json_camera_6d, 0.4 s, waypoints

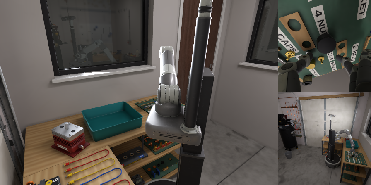R 301 121 1663, 24 78 58, -25 -53 81, 72, tips 0 -49 176, 30 119 162, 0 47 178, -30 123 159. Base. Camera 753, 0 -94 -35
{"arm": {"position": [0.301, 0.121, 1.663], "rotation": [-0.938, 0.338, -0.070, -0.251, -0.528, 0.811], "gripper": 0.072, "thumb": [0.000, -0.049, 0.176], "index": [0.030, 0.119, 0.162], "middle": [0.000, 0.047, 0.178], "ring": [-0.030, 0.123, 0.159]}, "base": [0.000, 0.000, 0.000]}

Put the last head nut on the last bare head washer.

{"arm": {"position": [0.306, 0.111, 1.692], "rotation": [-0.940, 0.336, -0.064, -0.244, -0.526, 0.815], "gripper": 0.072, "thumb": [0.000, -0.049, 0.176], "index": [0.030, 0.124, 0.156], "middle": [0.000, 0.047, 0.178], "ring": [-0.030, 0.126, 0.156]}, "base": [0.000, 0.000, 0.000]}
